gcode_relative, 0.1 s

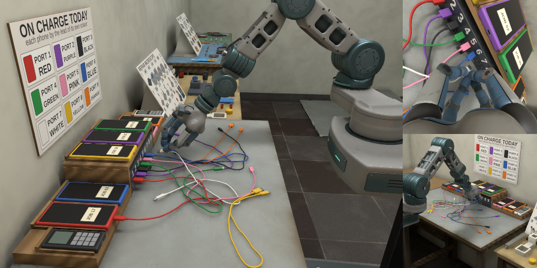R 649 -55 58, 65 11 -75, 28 -96 10, 12, tips 0 -20 158, 7 0 157, 0 11 158, -8 0 156. Base. Camera 433 862 530, 11 -90 -42, -99 -12 0

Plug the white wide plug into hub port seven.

G91 G1 X0.3 Y-1.2 Z-0.5 A0.2 B-0.1 C0.0 S0.0
M100 (thumb) 0.0 -2.5 2.0
M100 (index) 4.4 0.0 3.9
M100 (middle) 0.0 4.5 3.9
M100 (ring) -3.9 0.0 3.5
